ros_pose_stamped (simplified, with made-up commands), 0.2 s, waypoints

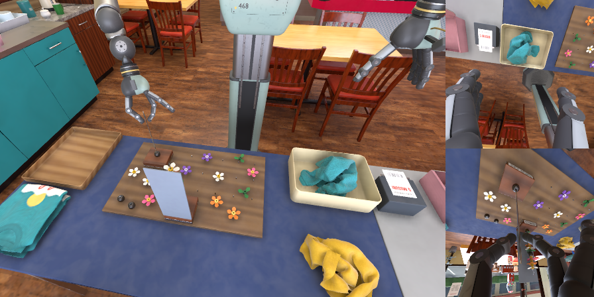R 473 -378 245, 42 24 -88, -45 89 3, 9, tips 0 -15 145, 23 99 132, 0 12 146, -23 99 132. L 468 354 439, 0 0 -100, 0 -100 0, 126, tips 0 76 145, 23 -74 147, 0 -74 147, -23 -74 147. Base. Camera 1045 -38 718, -69 -7 -72, -10 99 0
right_pose: {position: {x: 0.4729, y: -0.3783, z: 0.2452}, orientation: {x: -0.222, y: 0.943, z: 0.072, w: 0.239}}
right_gripper: {position: 0.0091}
right_thumb: {thumb_x: 0.0000, thumb_y: -0.0150, thumb_z: 0.1449}
right_index: {index_x: 0.0230, index_y: 0.0989, index_z: 0.1321}
right_middle: {middle_x: 0.0000, middle_y: 0.0118, middle_z: 0.1463}
right_ring: {ring_x: -0.0230, ring_y: 0.0989, ring_z: 0.1321}
left_pose: {position: {x: 0.4682, y: 0.3538, z: 0.4387}, orientation: {x: 1.000, y: 0.000, z: -0.001, w: 0.000}}
left_gripper: {position: 0.1261}
left_thumb: {thumb_x: 0.0000, thumb_y: 0.0758, thumb_z: 0.1449}
left_index: {index_x: 0.0230, index_y: -0.0741, index_z: 0.1465}
left_middle: {middle_x: 0.0000, middle_y: -0.0741, middle_z: 0.1465}
left_ring: {ring_x: -0.0230, ring_y: -0.0741, ring_z: 0.1465}
base: {forward: 0.0000, left: 0.0000, turn_left: 0.000}

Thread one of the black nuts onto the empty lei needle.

right_pose: {position: {x: 0.4729, y: -0.3784, z: 0.2231}, orientation: {x: -0.222, y: 0.943, z: 0.071, w: 0.239}}
right_gripper: {position: 0.0023}
right_thumb: {thumb_x: 0.0000, thumb_y: -0.0104, thumb_z: 0.1448}
right_index: {index_x: 0.0230, index_y: 0.1022, index_z: 0.1291}
right_middle: {middle_x: 0.0000, middle_y: 0.0077, middle_z: 0.1466}
right_ring: {ring_x: -0.0230, ring_y: 0.1022, ring_z: 0.1291}
left_pose: {position: {x: 0.4684, y: 0.3535, z: 0.4387}, orientation: {x: 1.000, y: 0.000, z: -0.001, w: 0.000}}
base: {forward: 0.0000, left: 0.0001, turn_left: 0.000}
